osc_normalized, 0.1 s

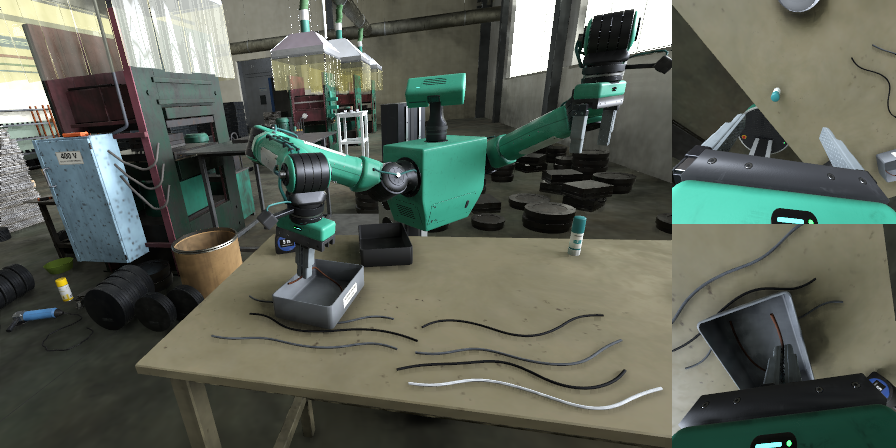R 340 -692 76, -14 -7 -99, -89 -44 16, 3. L 570 -96 272, 0 0 -100, 0 -100 0, 110. Camera 911 -939 398, -81 47 -34, 52 85 -8

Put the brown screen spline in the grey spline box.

[-0.008, -0.006, -0.048, -0.040, 0.091, 0.003, 0.94, 0.001, 0.002, 0.000, 0.000, 0.000, 0.000, -1.00]
